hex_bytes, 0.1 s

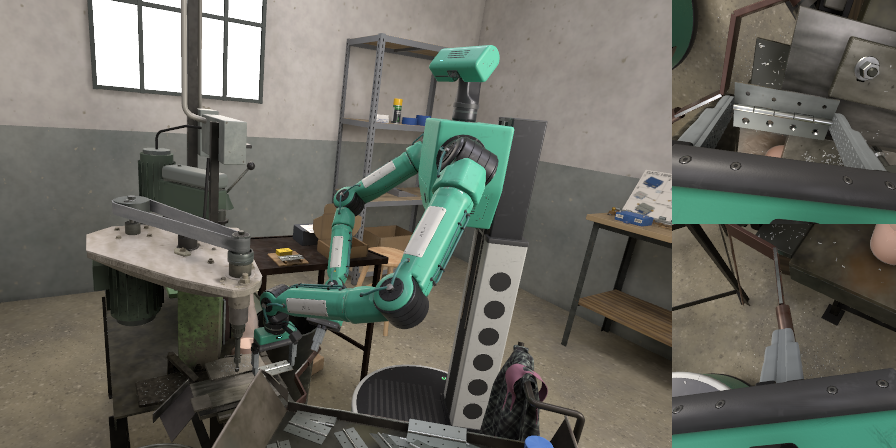R 2 770 1213, -27 71 -65, -93 -1 37, 0. L -110 728 1036, 0 100 2, -85 1 -52, 100. Base. Camera 836, 3 27 96, 100 -9 0

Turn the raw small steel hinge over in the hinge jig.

800800800800800800FFF80E79E7F77FB7FB679264800800800
